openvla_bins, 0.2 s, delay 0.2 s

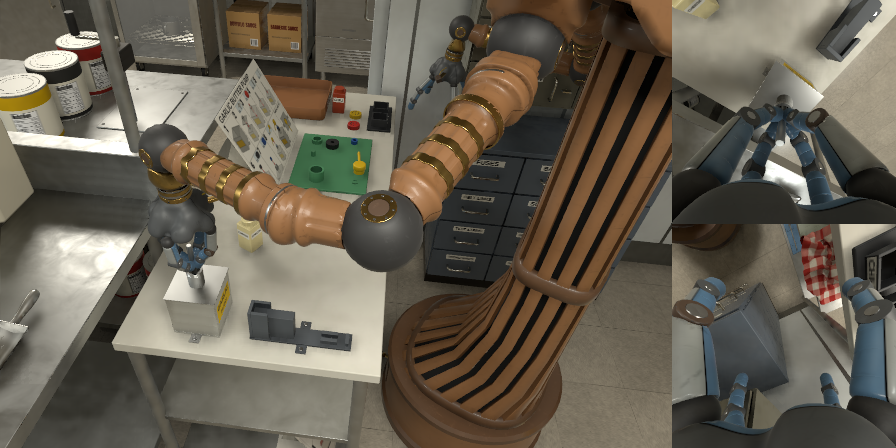R 379 -439 1800, -12 72 68, -24 -69 68, 195, tips 0 -110 179, 109 0 179, 0 109 179, -109 0 179. L -299 74 1023, -3 72 70, 96 22 -18, 6, tips 0 10 180, 13 -1 180, 0 -15 180, -12 0 178. Base. Camera 926, 4 -76 -65

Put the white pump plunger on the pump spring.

128 128 128 128 128 128 255 128 128 128 128 128 128 128 128 128 128 128 128 128 128 128 128 128 128 0 128 128 128 128 128 128 128 128 128 128 128 128 128 128 128
